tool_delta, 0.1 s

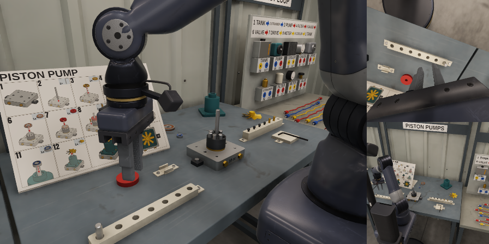R -88 222 364, 1 100 0, -23 1 -97, 24. Base. Camera 352, 0 34 94, 100 -1 0

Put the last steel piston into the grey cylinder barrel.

R473539504499499496500 B500500500
